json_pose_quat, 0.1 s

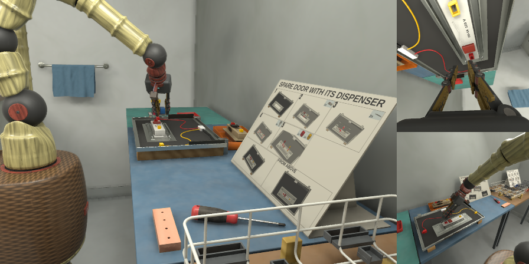R 490 181 81, 12 61 -79, -98 21 2, 27. Camera 431 -1037 301, 17 95 -25, 99 -17 2
{"arm": {"position": [0.490, 0.181, 0.081], "rotation": [0.250, -0.590, 0.738, 0.212], "gripper": 0.027}}

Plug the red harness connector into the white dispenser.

{"arm": {"position": [0.485, 0.240, 0.077], "rotation": [0.251, -0.637, 0.686, 0.247]}}
